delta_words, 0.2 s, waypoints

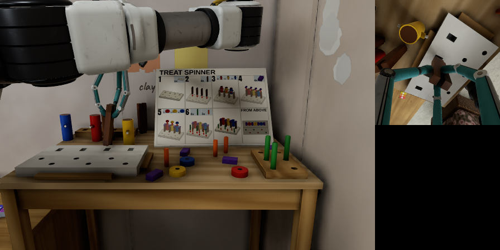R -237 148 751, -17 98 -9, -1 -9 -100, 17, tips 0 -17 199, 12 7 200, -12 6 200. Camera 287, 0 24 97, 100 1 0

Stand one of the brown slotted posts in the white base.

R left 1 down 3 away 1 close 15t500504499i482496494m518495493
